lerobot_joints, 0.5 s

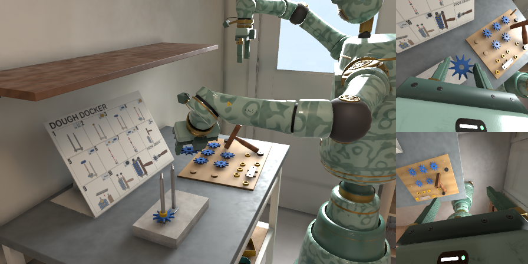R joints 134 23 -107 81 -95 116 -165, 495 -120 361, 0 0 -100, 0 -100 0, 110. L joints 71 83 -63 87 139 -75 149, 502 461 187, 43 -48 -77, -75 -67 0, 55. Torso joints 341. Base. Camera 179 1216 552, 34 -87 -36, -93 -36 -1
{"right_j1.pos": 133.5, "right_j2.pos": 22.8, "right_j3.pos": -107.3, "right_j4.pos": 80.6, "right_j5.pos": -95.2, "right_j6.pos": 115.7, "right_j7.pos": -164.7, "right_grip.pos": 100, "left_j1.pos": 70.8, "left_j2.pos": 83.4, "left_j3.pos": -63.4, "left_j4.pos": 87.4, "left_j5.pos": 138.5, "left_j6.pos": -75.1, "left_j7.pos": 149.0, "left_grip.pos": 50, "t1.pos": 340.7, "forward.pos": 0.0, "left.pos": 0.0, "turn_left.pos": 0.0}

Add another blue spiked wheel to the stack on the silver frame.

{"right_j1.pos": 133.5, "right_j2.pos": 22.8, "right_j3.pos": -107.3, "right_j4.pos": 80.5, "right_j5.pos": -95.2, "right_j6.pos": 115.7, "right_j7.pos": -164.7, "right_grip.pos": 100, "left_j1.pos": 73.3, "left_j2.pos": 80.3, "left_j3.pos": -59.9, "left_j4.pos": 64.9, "left_j5.pos": 138.8, "left_j6.pos": -82.6, "left_j7.pos": 148.7, "left_grip.pos": 42, "t1.pos": 340.7, "forward.pos": -0.1, "left.pos": 0.0, "turn_left.pos": 0.0}
